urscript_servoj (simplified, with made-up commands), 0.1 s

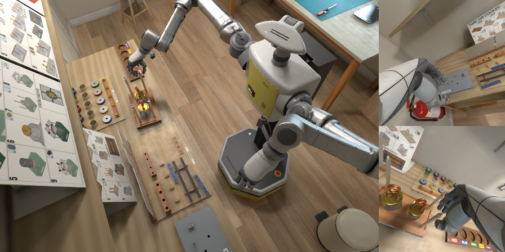R joints 83 102 -96 122 60 -48 67, 582 -498 1050, 0 0 -100, 97 -24 0, 26, tips 15 29 134, 25 72 135, 7 71 135, -11 44 71. L joints 46 114 -8 144 99 -82 75, 426 360 1255, 0 0 -100, -96 -26 0, 35, tips 14 -25 134, 26 -77 136, 7 -77 135, -11 -43 71. Torso joints 725. Base. Camera 659 554 2061, -15 -50 -85, -90 42 -8
right: servoj([1.4554, 1.7860, -1.6842, 2.1335, 1.0476, -0.8433, 1.1762])
right: rq_move(191)
right: set_thumb([0.015, 0.029, 0.134])
right: set_index([0.025, 0.072, 0.135])
right: set_middle([0.007, 0.071, 0.135])
right: set_ring([-0.011, 0.044, 0.071])
left: servoj([0.8115, 1.9957, -0.1367, 2.5135, 1.7353, -1.4325, 1.3077])
left: rq_move(168)
left: set_thumb([0.014, -0.025, 0.134])
left: set_index([0.026, -0.077, 0.136])
left: set_middle([0.007, -0.077, 0.135])
left: set_ring([-0.011, -0.043, 0.071])
set_torso([0.725])
set_base([0.000, 0.000, 0.0000])

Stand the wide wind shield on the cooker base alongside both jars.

right: servoj([1.4904, 1.7977, -1.6538, 2.1330, 1.1164, -0.8865, 1.1269])
right: set_index([0.026, 0.072, 0.135])
left: servoj([0.8109, 1.9937, -0.1352, 2.5132, 1.7349, -1.4346, 1.3081])
left: rq_move(169)
left: set_index([0.026, -0.076, 0.136])
set_base([0.000, 0.000, 0.0003])
